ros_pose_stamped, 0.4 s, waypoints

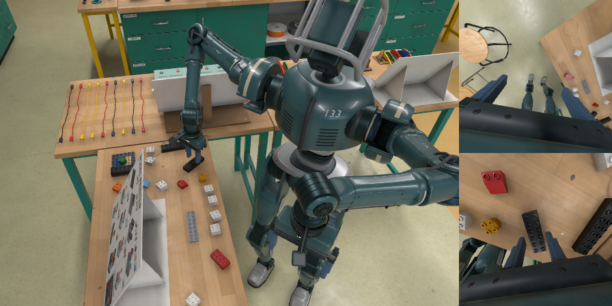R 158 -431 45, 0 -1 -100, -11 -99 1, 40. L 530 160 371, 0 0 -100, 0 -100 0, 110. Base. Camera 935 243 1044, -61 -39 -69, -55 84 1
right_pose: {position: {x: 0.1576, y: -0.4305, z: 0.0447}, orientation: {x: 0.998, y: -0.056, z: -0.001, w: 0.005}}
right_gripper: {position: 0.0404}
left_pose: {position: {x: 0.5297, y: 0.1596, z: 0.3711}, orientation: {x: 1.000, y: 0.000, z: 0.000, w: 0.000}}
left_gripper: {position: 0.1100}
base: {forward: 0.0000, left: 0.0000, turn_left: 0.000}

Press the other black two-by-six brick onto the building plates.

right_pose: {position: {x: 0.1602, y: -0.4307, z: 0.0341}, orientation: {x: 0.998, y: -0.056, z: -0.002, w: 0.005}}
base: {forward: 0.0000, left: 0.0001, turn_left: 0.000}
